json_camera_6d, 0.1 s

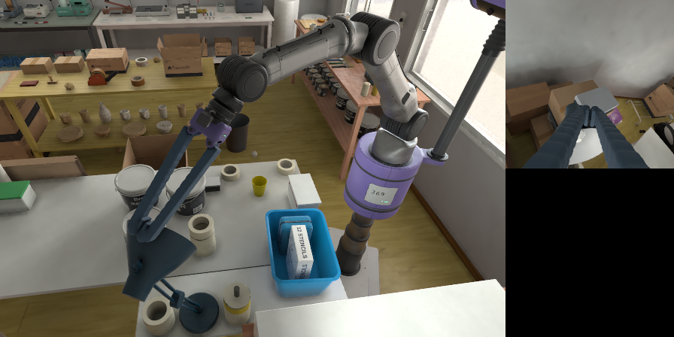R -254 139 740, -56 82 12, -80 -58 17, 0. Camera 2113, 2 -75 -67
{"arm": {"position": [-0.254, 0.139, 0.740], "rotation": [-0.211, 0.003, -0.978, -0.799, -0.577, 0.171], "gripper": 0.000}}

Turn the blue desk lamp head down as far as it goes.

{"arm": {"position": [-0.252, 0.145, 0.754], "rotation": [-0.216, 0.011, -0.976, -0.801, -0.573, 0.171], "gripper": 0.000}}
